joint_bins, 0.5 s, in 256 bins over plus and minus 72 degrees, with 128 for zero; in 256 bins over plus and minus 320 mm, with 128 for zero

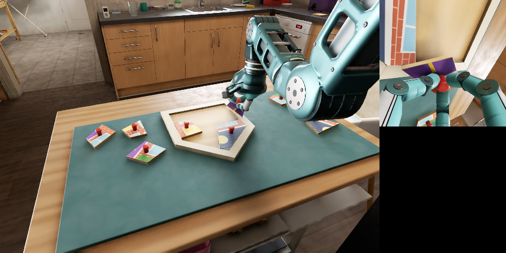R joints 20 13 93 3 -112 3, 497 -138 85, 53 -16 -83, 77 -33 55, 12, tips 0 -14 152, 13 7 152, -13 7 153. Torso joints 830. Base. Camera -10 289 436, 74 -35 -58, -44 -90 -1

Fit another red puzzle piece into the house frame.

117 162 72 147 139 193 0 128 128 128 128 128 128 128 128 128 128 128 128 128
